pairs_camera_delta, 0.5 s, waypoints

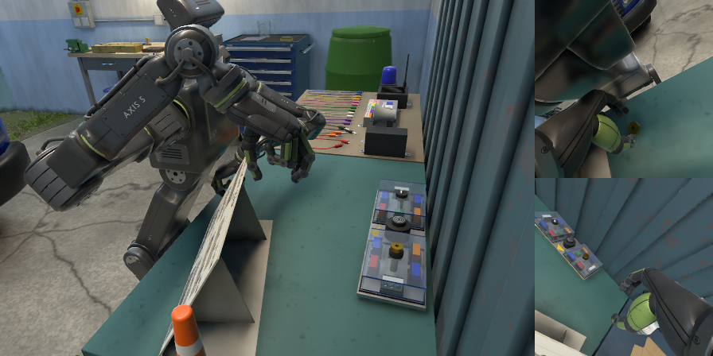R 15 -9 597, 5 88 48, 100 -2 -7, 46, tips 15 16 124, 24 77 126, 6 77 125, -10 40 66, -21 39 59. L -119 45 1217, 5 88 48, 99 3 -16, 42, tips 15 -18 124, 24 -76 126, 6 -76 125, -10 -40 66, -22 -39 59. Base. Camera 660, -5 -88 -48

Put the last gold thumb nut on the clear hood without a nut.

R: position x=+0 y=+0 z=+0 grip=+1 thumb thumb_x=+0 thumb_y=-1 thumb_z=+0 index index_x=+0 index_y=+0 index_z=+0 ring ring_x=+0 ring_y=+0 ring_z=+0 little little_x=+0 little_y=+0 little_z=+0 | L: position x=+3 y=+29 z=+14 grip=+1 thumb thumb_x=+0 thumb_y=+0 thumb_z=+0 index index_x=+0 index_y=+0 index_z=+0 middle middle_x=+0 middle_y=+0 middle_z=+0 ring ring_x=+0 ring_y=+0 ring_z=+0 little little_x=+0 little_y=-1 little_z=+0 | base forward=+0 left=+0 turn_left=+0.0
